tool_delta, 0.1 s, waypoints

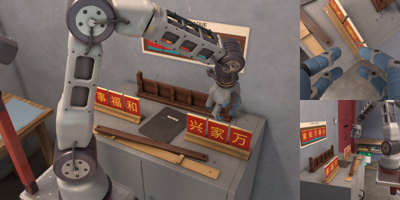R 211 609 804, 8 95 29, 88 -20 43, 25, tips 18 -21 147, 18 21 147, -18 20 147, -18 -20 147. Base. Camera 837, -3 56 82, 100 6 0

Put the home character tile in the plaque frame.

R520514527513493474501i500501500m500500500r500500500 B500500500
